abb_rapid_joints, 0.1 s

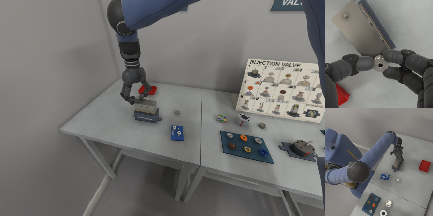R joints 132 5 -113 107 -59 34 64, 624 154 118, 0 1 -100, -64 77 0, 12, tips 0 -19 158, 15 15 159, -15 17 159. Torso joints 504. Base. Head 3 40. Camera 141 2 479, 76 4 -65, 5 -100 0
MoveAbsJ [131.6,4.9,-113.0,107.3,-59.0,33.5,63.9], vmax, fine, tool0;
g_MoveTo 12.4;
Set_thumb [0.0,-18.7,157.7];
Set_index [15.2,15.2,158.9];
Set_middle [-15.2,17.3,159.3];
Set_torso [503.9];
Set_base [0.0,0.0,0.0];
Set_head [3.0,40.1];

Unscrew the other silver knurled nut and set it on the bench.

MoveAbsJ [133.8,3.7,-115.9,107.2,-55.1,35.0,39.4], vmax, fine, tool0;
g_MoveTo 0.0;
Set_thumb [0.0,-13.4,154.8];
Set_index [15.2,12.6,157.9];
Set_middle [-15.2,12.2,157.3];
Set_base [-0.1,0.1,0.0];
Set_head [3.2,40.2];
